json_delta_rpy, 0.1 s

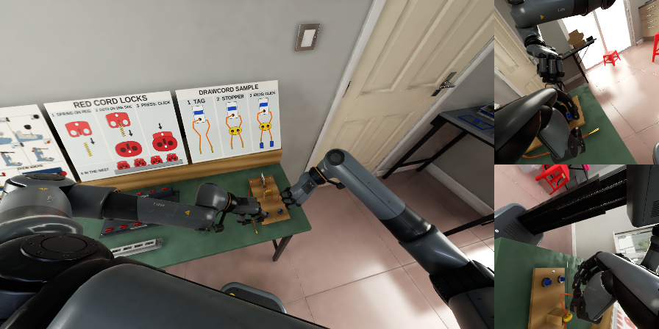R 470 -39 900, 19 54 -82, -94 34 0, 0, tips 17 38 107, 24 51 109, 6 44 67, -13 42 60. L 374 59 846, -6 -23 -97, -54 83 -16, 5, tips 18 -31 107, 25 -61 109, 6 -44 75, -13 -40 67. Base. Head 15 49. Camera 126 20 1455, 64 17 -75, 26 -97 0

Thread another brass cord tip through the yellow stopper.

{"left": {"position": {"x": -0.8, "y": -1.4, "z": -3.7}}}
